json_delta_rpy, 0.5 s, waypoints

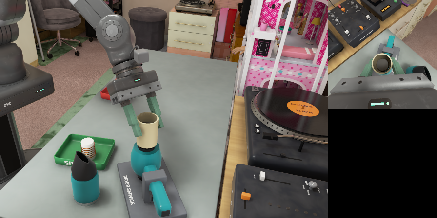R 778 -66 971, 58 -19 -79, -31 -95 0, 48. Camera 1101 -506 1356, -46 72 -52, 82 57 5

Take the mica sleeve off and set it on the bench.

{"arm": {"position": {"x": 3.3, "y": 33.8, "z": 70.7}, "rotation": {"roll": -0.4, "pitch": -0.1, "yaw": 2.8}, "grip": 0.42}}
